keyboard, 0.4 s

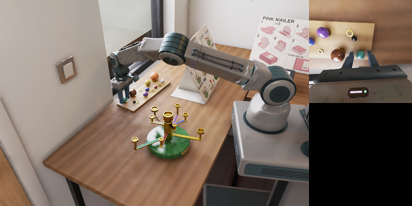R -177 723 1058, 0 100 0, -48 0 -88, 42. Base. Camera 758, -2 58 81, 100 3 0

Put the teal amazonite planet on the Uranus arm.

> f1 x40
